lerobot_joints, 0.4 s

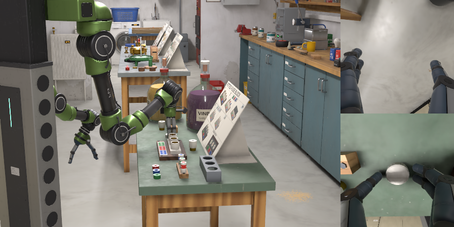R joints 18 6 113 -147 94 -48, 511 -299 757, 0 0 -100, -77 -64 0, 58, tips 0 -38 146, 12 37 147, -12 37 146. L joints 2 26 45 -20 -106 -31, 531 275 527, 0 0 -100, -88 48 0, 126, tips 0 75 145, 12 -74 147, -12 -74 147. Torso joints 474. Base. Camera -1448 -1492 1415, 83 50 -24, 52 -86 -1
{"right_j1.pos": 18.2, "right_j2.pos": 5.9, "right_j3.pos": 113.4, "right_j4.pos": -146.8, "right_j5.pos": 94.2, "right_j6.pos": -47.9, "right_grip.pos": 46, "right_thumb_x.pos": 0.0, "right_thumb_y.pos": -38.3, "right_thumb_z.pos": 145.6, "right_index_x.pos": 11.5, "right_index_y.pos": 37.2, "right_index_z.pos": 146.6, "right_middle_x.pos": -11.5, "right_middle_y.pos": 37.0, "right_middle_z.pos": 146.4, "left_j1.pos": 2.3, "left_j2.pos": 26.1, "left_j3.pos": 45.3, "left_j4.pos": -20.2, "left_j5.pos": -106.0, "left_j6.pos": -30.5, "left_grip.pos": 100, "left_thumb_x.pos": 0.0, "left_thumb_y.pos": 75.2, "left_thumb_z.pos": 145.4, "left_index_x.pos": 11.5, "left_index_y.pos": -74.1, "left_index_z.pos": 146.5, "left_middle_x.pos": -11.5, "left_middle_y.pos": -74.1, "left_middle_z.pos": 146.5, "t1.pos": 474.2, "forward.pos": 0.0, "left.pos": 0.0, "turn_left.pos": 0.0}

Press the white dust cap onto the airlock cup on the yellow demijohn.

{"right_j1.pos": 18.1, "right_j2.pos": 6.1, "right_j3.pos": 113.1, "right_j4.pos": -146.8, "right_j5.pos": 94.1, "right_j6.pos": -47.9, "right_grip.pos": 43, "right_thumb_x.pos": 0.0, "right_thumb_y.pos": -34.3, "right_thumb_z.pos": 145.6, "right_index_x.pos": 11.5, "right_index_y.pos": 33.2, "right_index_z.pos": 146.6, "right_middle_x.pos": -11.5, "right_middle_y.pos": 33.0, "right_middle_z.pos": 146.4, "left_j1.pos": 2.3, "left_j2.pos": 26.1, "left_j3.pos": 45.3, "left_j4.pos": -20.2, "left_j5.pos": -106.0, "left_j6.pos": -30.5, "left_grip.pos": 100, "left_thumb_x.pos": 0.0, "left_thumb_y.pos": 75.2, "left_thumb_z.pos": 145.4, "left_index_x.pos": 11.5, "left_index_y.pos": -74.1, "left_index_z.pos": 146.5, "left_middle_x.pos": -11.5, "left_middle_y.pos": -74.1, "left_middle_z.pos": 146.5, "t1.pos": 474.2, "forward.pos": 0.0, "left.pos": 0.0, "turn_left.pos": 0.0}
